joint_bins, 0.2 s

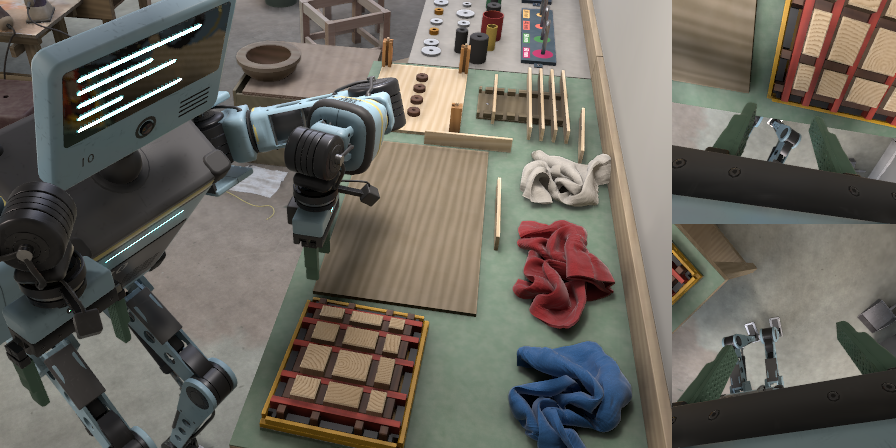R joints 22 137 43 106 139 -94 42, 414 -278 272, 0 0 -100, 0 -100 0, 110. L joints 142 39 -80 115 110 -102 102, 437 149 146, 1 0 -100, 38 -92 1, 59. Torso joints 260. Base. Camera 999 -546 930, -47 63 -62, 80 60 -1

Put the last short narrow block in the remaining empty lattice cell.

128 128 128 128 128 128 128 255 133 131 133 135 137 125 134 138 128 128 128 128
